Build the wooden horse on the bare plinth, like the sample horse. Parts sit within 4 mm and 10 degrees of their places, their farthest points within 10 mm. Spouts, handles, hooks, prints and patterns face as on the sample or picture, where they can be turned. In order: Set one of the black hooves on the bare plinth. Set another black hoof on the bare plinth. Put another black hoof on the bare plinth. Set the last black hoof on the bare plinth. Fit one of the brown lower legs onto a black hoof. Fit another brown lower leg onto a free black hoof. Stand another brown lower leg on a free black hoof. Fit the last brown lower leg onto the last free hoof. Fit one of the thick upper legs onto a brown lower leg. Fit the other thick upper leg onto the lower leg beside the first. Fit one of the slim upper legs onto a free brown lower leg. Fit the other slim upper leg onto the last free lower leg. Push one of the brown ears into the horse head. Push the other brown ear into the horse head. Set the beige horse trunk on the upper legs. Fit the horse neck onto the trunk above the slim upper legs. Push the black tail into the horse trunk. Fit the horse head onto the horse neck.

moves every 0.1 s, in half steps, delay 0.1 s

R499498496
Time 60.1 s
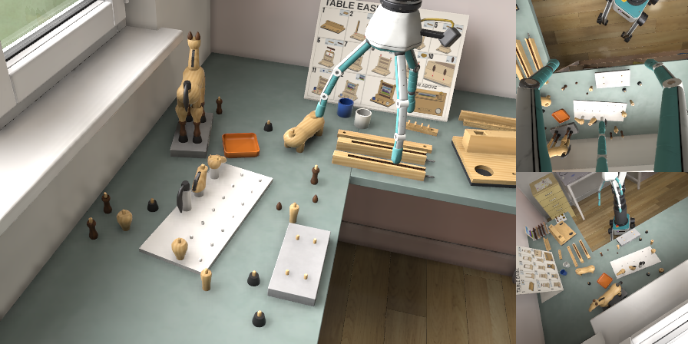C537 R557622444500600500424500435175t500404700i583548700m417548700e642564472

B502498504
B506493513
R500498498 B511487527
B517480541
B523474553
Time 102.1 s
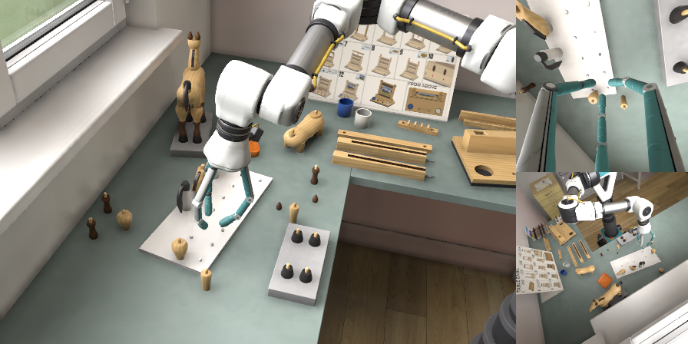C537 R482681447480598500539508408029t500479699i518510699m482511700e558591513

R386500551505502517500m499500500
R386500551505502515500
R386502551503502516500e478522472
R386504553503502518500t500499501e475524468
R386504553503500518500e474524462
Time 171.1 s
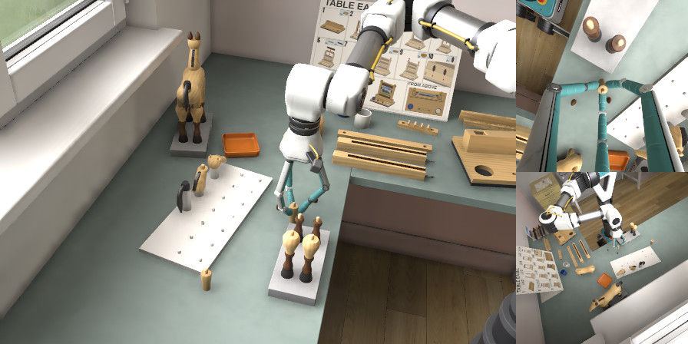C537 R529693470500600500403500524013t500488698i512507698m489507699e587603539

R500466492
R502434481502500502500e495466495
R504404456505500503500e481446487
R506396436505500503500
R506400417505500503500
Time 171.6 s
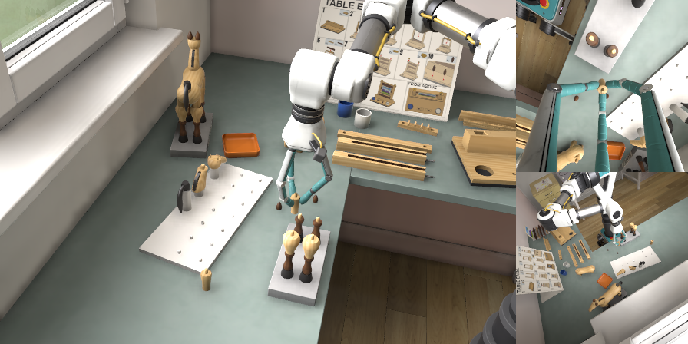C537 R530680464498600502403498524013t500488698i512507698m489507699e584596537

R506410413505500503500
R507442421505500503500
R507472440
R505494464
hold
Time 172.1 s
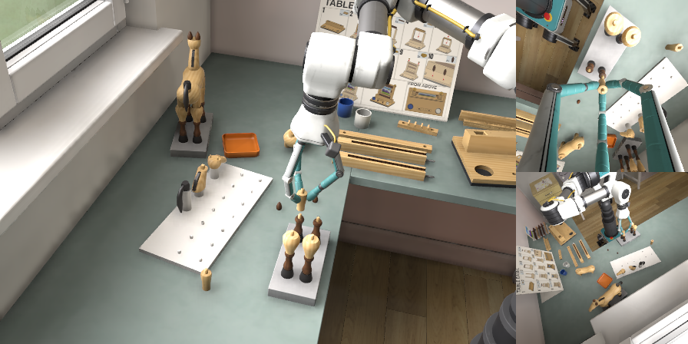C537 R531669450496600505403495524013t500488698i512507698m489507699e573589528

hold
hold
hold
R500502498
R499506496
R499510496502500502500
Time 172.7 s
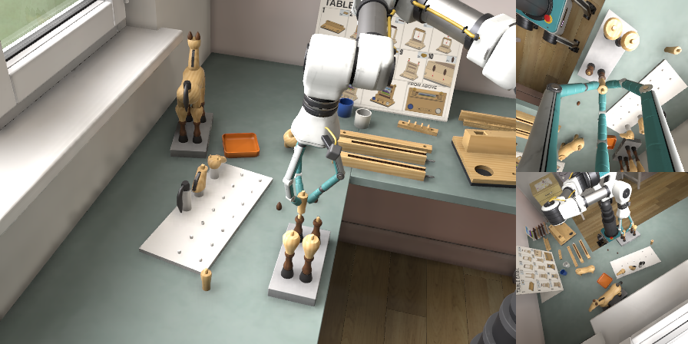C537 R531669449496600504403495524013t500488698i512507698m489507699e573589528

R500512498
R502514498
R502516500500500500500t500521492m531481483
R502518500
R502520502
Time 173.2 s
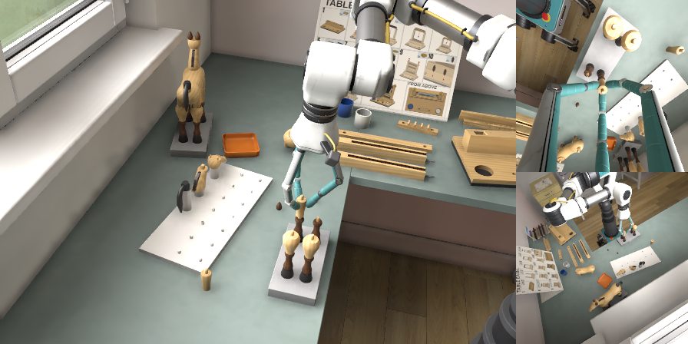C537 R530672449495600505403494524013t500488698i512507698m489507698e573591528

R502520502
R502518502i468483484m529481484
hold
hold
hold
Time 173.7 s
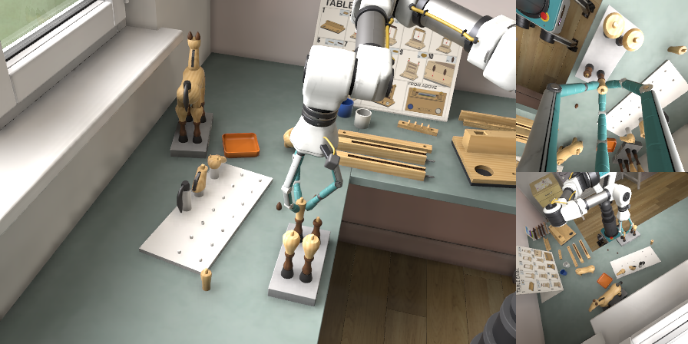C537 R530673450495600505403494524013t500488698i511507698m489507698e573592528

R504504501
R505496503
hold
R504496501
hold
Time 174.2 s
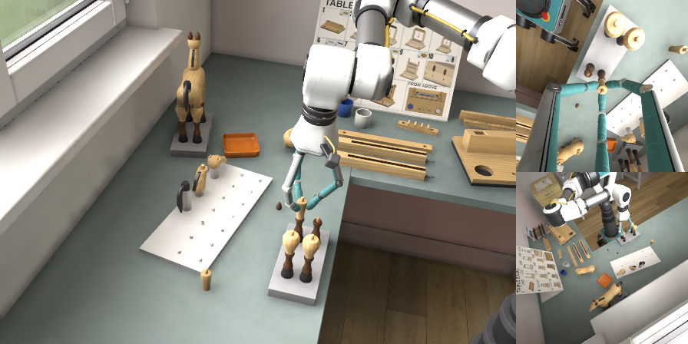C537 R531673450496600505403495524013t500487698i511507698m489506698e573592529

hold
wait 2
R502496498t500517494i477487490m524486489
R502490498t500506498i492496497m508495497
R501468496t500499500i501500500m499500500e504476497
R499448494t500499500i501501500m499500500
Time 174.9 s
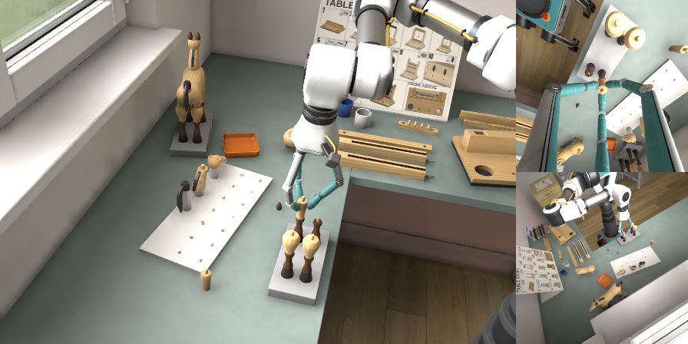C537 R531673450496600505403495524015t500486698i512507698m488507699e573591529

R480442481500500500500t500499500i501501500m499501500
R459460467500500498500t500497500i503502500m497502500
R429490449t500493501i506503501m494504501
R408512436497500496500t500493501i506503501m494504501
R398530428t500495501
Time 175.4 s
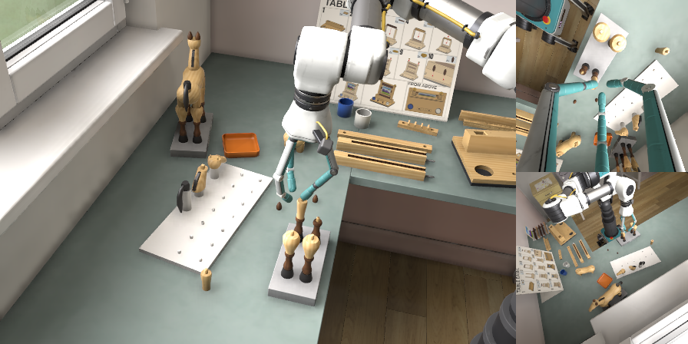C537 R523665445497600504403496524025t500481699i517510699m484509699e565587520

R394538427496500499500t500497500m497501500
R394546429t500498500i501501500e433530419
R397548430496500501500m499500500
R399554432498500498500
R404558435496500499500
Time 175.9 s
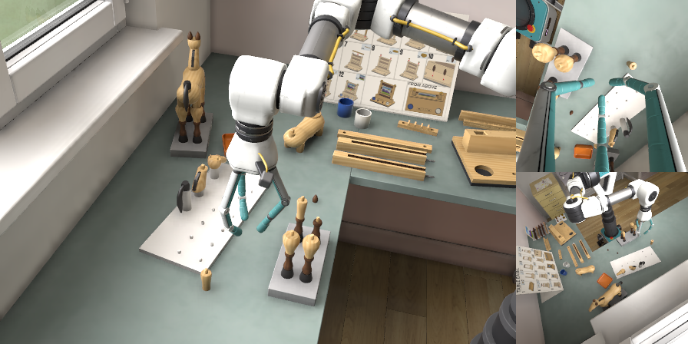C537 R500674429499600502403499524034t500477699i520512699m480511699e550593502

R423558448
R446552464
R471534479
hold
hold
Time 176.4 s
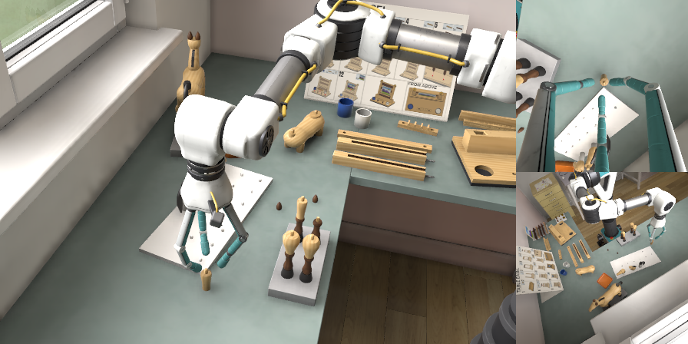C537 R486685420500600501403500524034t500477699i520512699m480511699e544601490

hold
hold
hold
R502516498
R502534498
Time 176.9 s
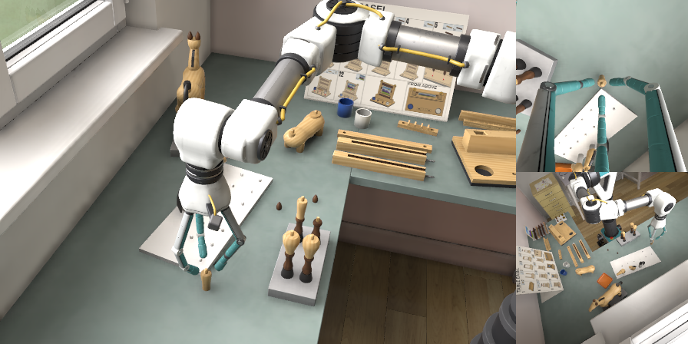C537 R486686420499600500403499524034t500477699i520512699m480511699e544601491

R504544497e497522494
R502536498
R502520498500500500500
R502508498
hold
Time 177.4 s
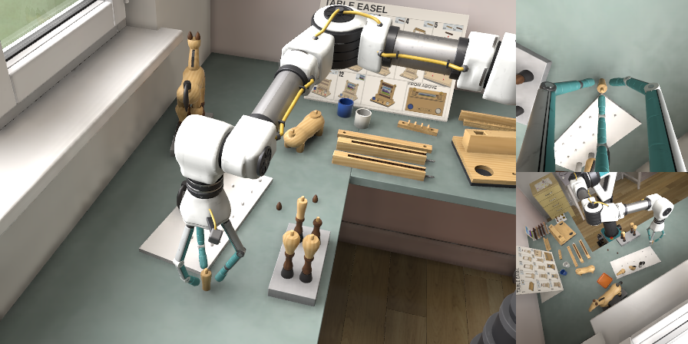C537 R486693420500600500403500524034t500477699i520512699m480511699e544604490

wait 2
Rt500504500i496497500m505498500
Rt500510500i491495500m510495500
Rt500511500i491494500m510495500
Rt500503500i496498499m504497499
Rt500509496i486492494m514492494
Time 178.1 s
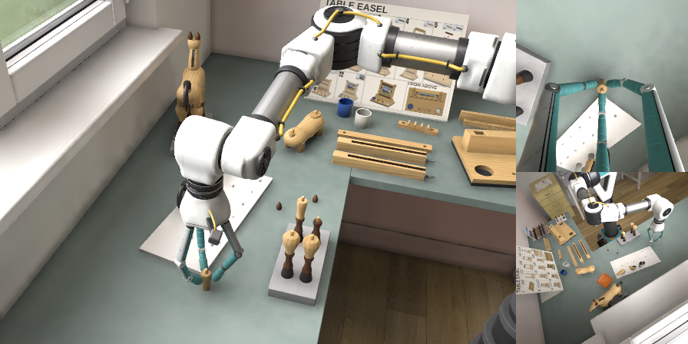C537 R486693420500600500403500524017t500485699i513508700m487508700e544604490

Rt500519492i475485488m525485487
Rt500524490i470483485m531483484
Rm530483485
hold
hold
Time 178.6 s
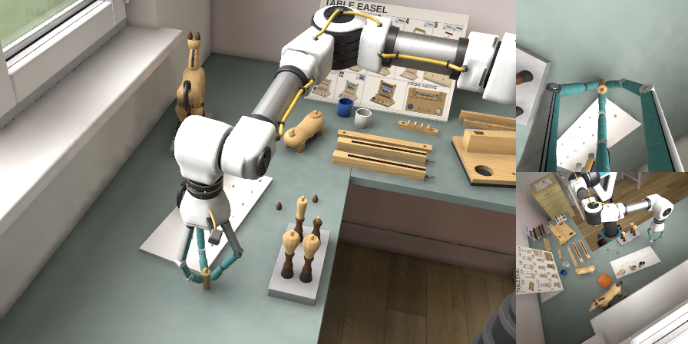C537 R486693420500600500403500524013t500487697i511507698m489507698e544604490

R508468500i471482485
R520438506
R540412517
R561406529e529446555
R577408538e540442570
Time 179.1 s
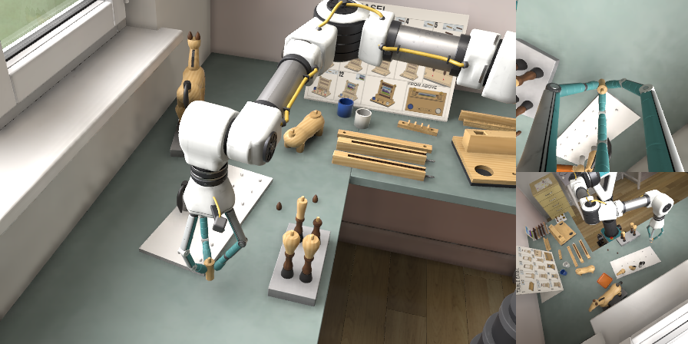C537 R490683422499600500403499524013t500487697i511507698m489507698e547598496

R588414544
R597424546
R599430548
R603438549
R606446551
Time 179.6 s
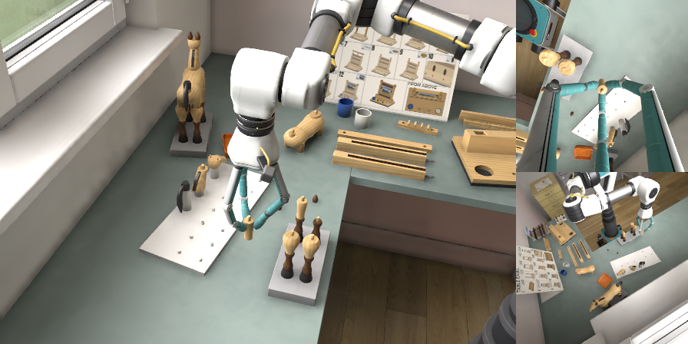C537 R509666432499600500403499524013t500487697i511507698m489507698e558587513

R610458554502500500500
R610470554e575484573
R606494551e572496565
R594520545e564510557
R567546532e545524542
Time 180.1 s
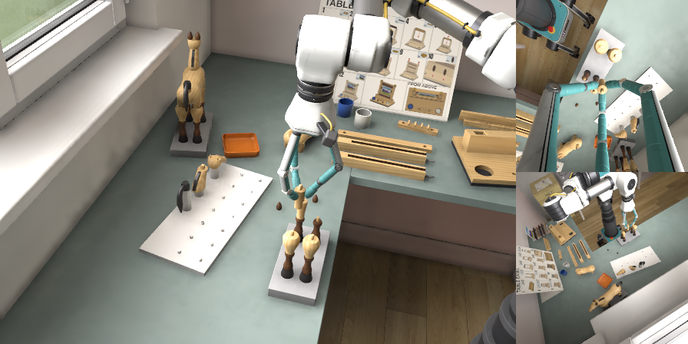C537 R532660444498600500403498524013t500487697i511507698m489507698e574585528

R540558517e523534526
R519544504
R508524498
hold
hold
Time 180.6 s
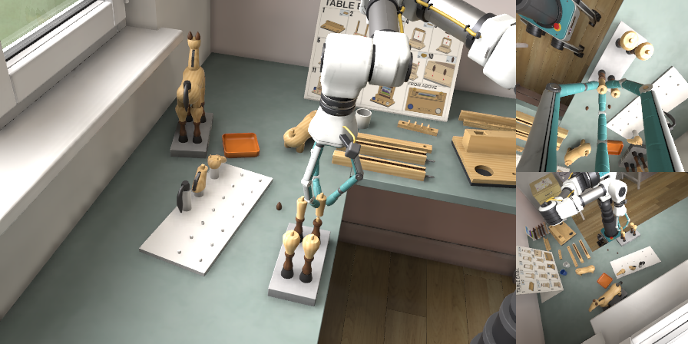C537 R539669448499600501403499524013t500487697i511507698m489507698e576589531

hold
R500502498502500502500
R500506498
R500512498
R500512498
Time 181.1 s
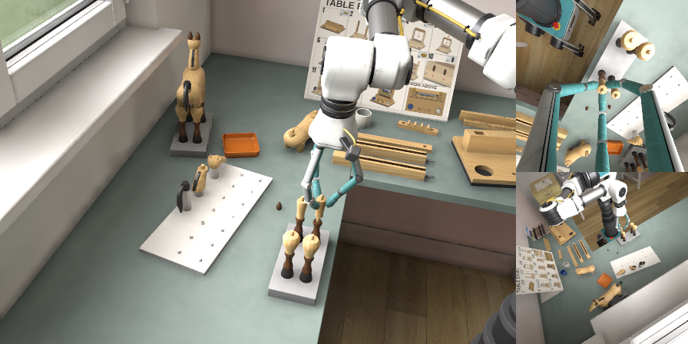C537 R539670448498600502403498524013t500487697i511507698m489507698e576590530

R502514498
R502514498
R502516498
R502520500
R502520500t500520492i470483485m529482485
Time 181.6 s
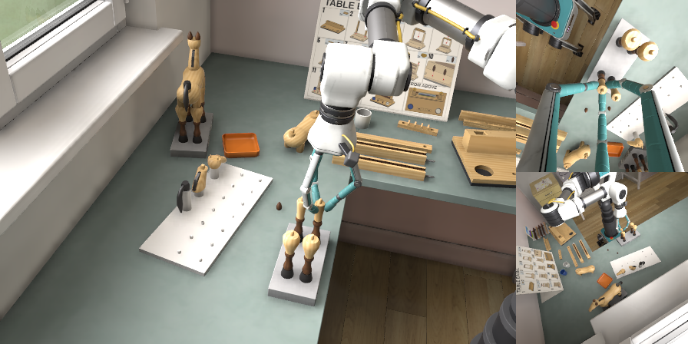C537 R539673448498600502403498524013t500487697i511507698m489507698e575592530

R502518500
hold
R502512498
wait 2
R504504499
R504496501
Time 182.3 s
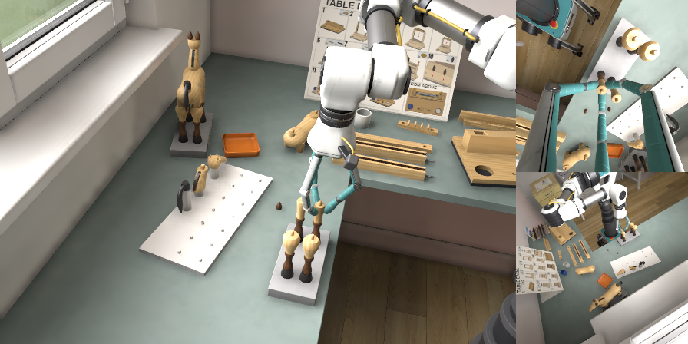C537 R539674448498600502403497524013t500487697i511507697m489506698e575592530

R504496501
hold
hold
hold
R502496498t500516495i478487490m523487490
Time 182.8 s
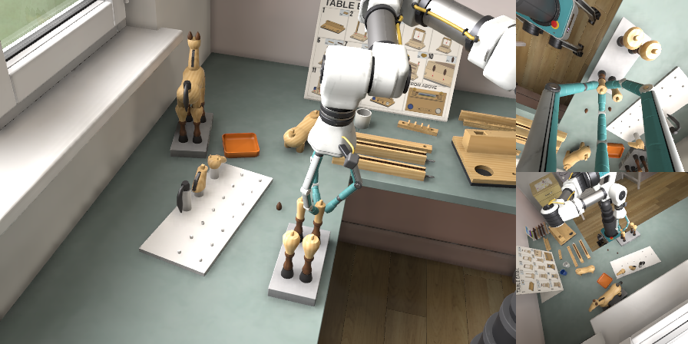C537 R539673448498600502403498524013t500487697i511507698m489506698e576592531

R502490498t500505498i492495497m508495497
R502466498502498500500t500499500i501500500m499500500
R503440504502494500500i501501500m499501500
R503426528500484500500t500499500i501501500m499501500
R510438559500472500500t500496500i504503500m495503500
R512464591500462498500t500494501i506504501m493504501
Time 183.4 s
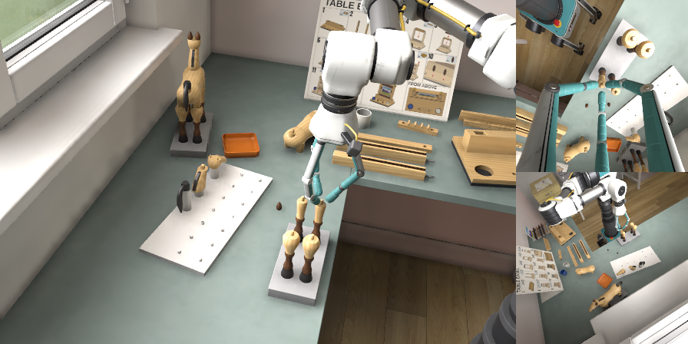C537 R539664451498600502402498518017t500485697i513508698m487507698e581587534

R514490611500456498500t500494502i506503501e606518561
R512518616500454498500i504502501m496502501e609532558
R512540614502454498500t500497501i503501501
R511562600502452498500m499501500
R511580588502452498500
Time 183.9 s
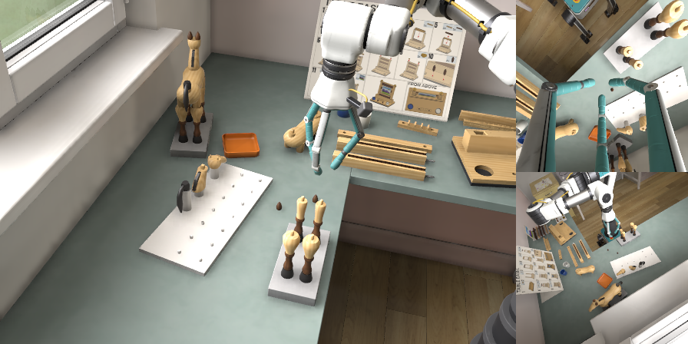C537 R542666474499600500401499486033t500477699i520511699m480511699e602594545

R509598568500452500500
R508606549500454500500
R504602530500460500500
R503588514502468500500e509532502
R501556504502480500500e502516502
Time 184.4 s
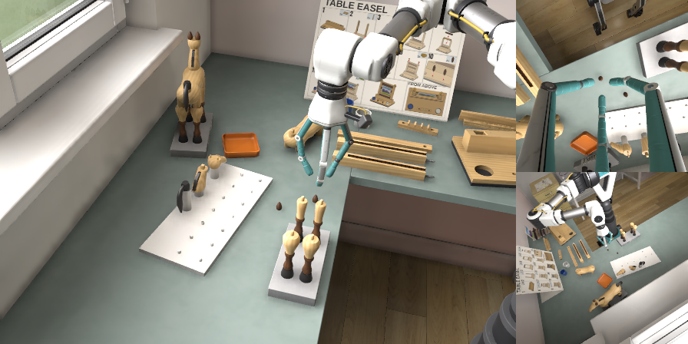C537 R543687487500600500411500454034t500477699i520511700m480512699e611604548

hold
hold
hold
hold
R501516496
R499534496500500502500
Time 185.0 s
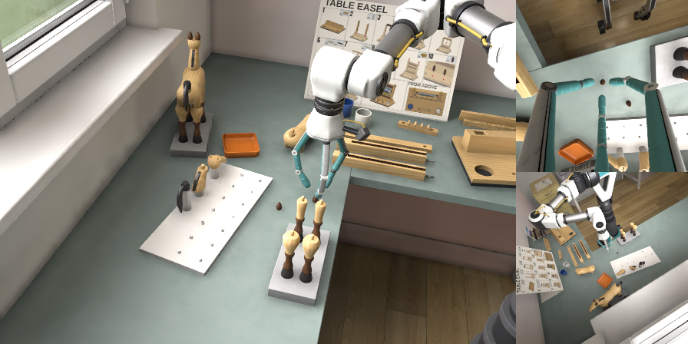C537 R543692488500600500414500449034t500477699i520511700m480512699e610605548

R499544496
R500536498
R502520498500500500500
R502508498
hold
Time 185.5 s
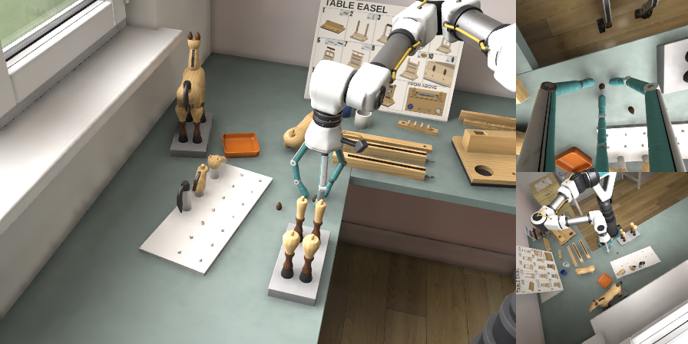C537 R543700487500600500414500448034t500477699i520511700m480512699e609608548

hold
hold
Rt500505500i496498500m504498500
hold
Rt500505500i496497500m504498500
Rt500505500i496497500m504498500
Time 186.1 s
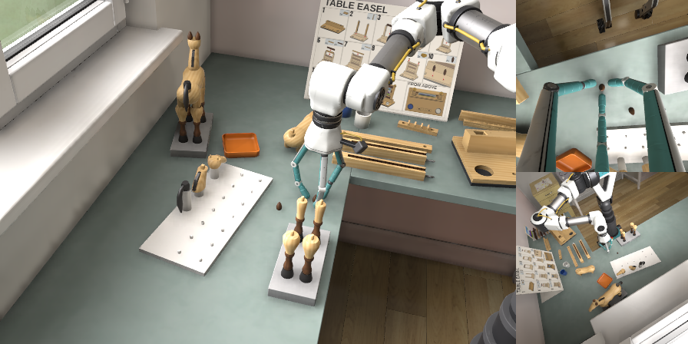C537 R543700487500600500414500448025t500482699i516509699m484510699e609608548

Rt500505500i496498500m504498500
Rt500505500i495498500m504498500
Rt500505500i495498500m504498500
Rt500505500i496497500m504497500
Rt500505500i496497500m504497500
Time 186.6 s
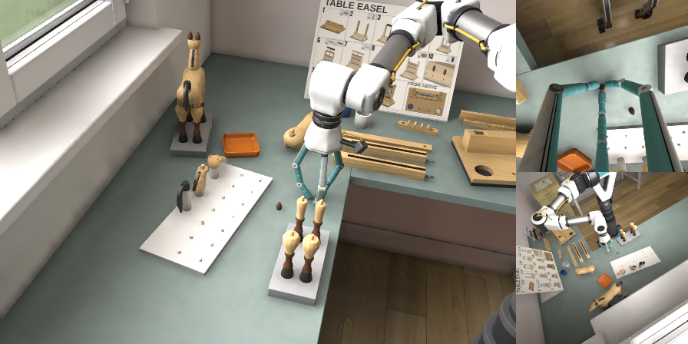C537 R543700487500600500414500448011t500489700i510506700m489507700e609608548

Rt500501500i499499500m501499500
Rt500502498i496498498m503498498
hold
Rt500503499
hold
hold
